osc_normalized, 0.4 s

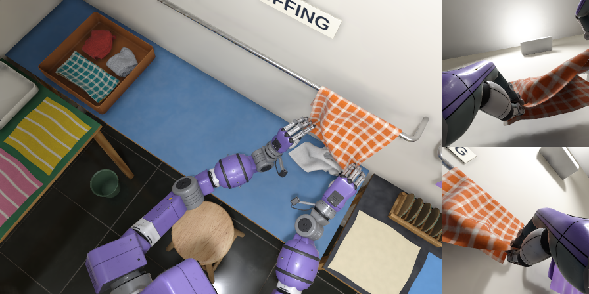R 846 96 1109, 91 33 -27, 25 9 96, 0, tips 15 39 125, 21 50 126, 5 49 126, -13 47 121. L 817 280 1084, 94 4 34, 34 2 -94, 0, tips 16 -39 125, 22 -51 126, 4 -44 124, -12 -47 122. Base. Camera 336 1 2126, 17 31 -93, 89 -46 1

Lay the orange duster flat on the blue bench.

[-0.004, -0.008, -0.009, 0.000, 0.000, 0.000, 1.00, 0.000, 0.000, 0.000, 0.000, 0.000, 0.000, 0.000, 0.000, 0.000, 0.000, 0.000, 0.000, -0.028, -0.008, 0.017, -0.009, 0.075, 0.021, 1.00, 0.000, 0.000, 0.000, 0.000, 0.000, 0.000, 0.000, 0.000, 0.000, 0.000, 0.000, 0.000, 0.000, 0.000, 0.000]
